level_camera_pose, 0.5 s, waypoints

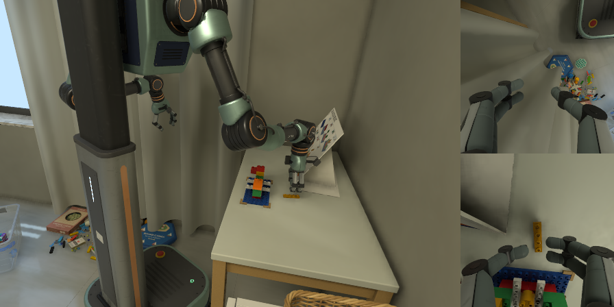R 272 529 912, 0 100 0, 0 0 -100, 24, tips 0 -21 129, 12 20 130, -12 20 130. L -294 434 1308, 15 94 32, -71 33 -63, 43, tips 0 31 145, 12 -30 147, -12 -30 147. Base. Camera 569, 2 40 92, 100 -6 0
R568632478500600500500500400024t500500500i500500500m500500500 L427609577515594532429533437043t500500500i500500500m500500500 B500500500

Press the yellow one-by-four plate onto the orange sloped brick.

R568639478500600500499500400024
